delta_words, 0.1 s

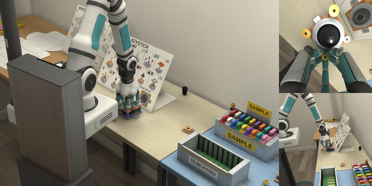R -52 1158 1792, 0 99 11, 70 8 -71, 15, tips 0 -18 145, 16 -3 145, 10 11 144, -9 12 143, -16 -4 144. Base. Camera 2034, 0 52 86, 100 0 0

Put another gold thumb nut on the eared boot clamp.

R left 1 cw 26 tipleft 2 close 15t500507496i487499493m491497496r506498497l511494496 B500500500
